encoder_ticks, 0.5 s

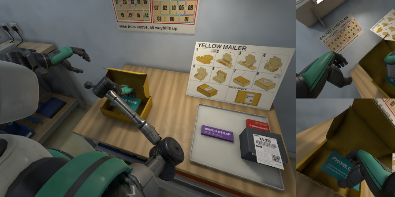R joints 54 17 -52 118 16 -108 57, 480 -6 873, -1 -2 -100, 100 -1 -1, 73, tips 15 3 124, 21 90 125, 4 91 125, -13 91 122, -27 87 109. L joints 54 73 -24 143 49 -61 48, 488 164 1068, 51 -16 -84, -80 28 -54, 44, tips 15 -17 125, 21 -76 125, 4 -77 125, -12 -77 121, -28 -79 109. Torso joints 189. Base. Camera 102 -327 1392, 61 30 -73, 35 -93 -9
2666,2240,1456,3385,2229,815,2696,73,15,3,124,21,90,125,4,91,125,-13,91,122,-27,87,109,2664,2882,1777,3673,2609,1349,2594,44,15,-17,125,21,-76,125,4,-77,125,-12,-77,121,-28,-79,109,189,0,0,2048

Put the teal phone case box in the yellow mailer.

2623,2252,1404,3320,2185,927,2723,58,15,19,124,21,81,125,4,87,125,-13,89,122,-27,87,109,2661,2885,1777,3673,2609,1353,2595,44,15,-18,124,21,-77,125,4,-77,125,-12,-77,121,-28,-79,109,189,0,0,2048
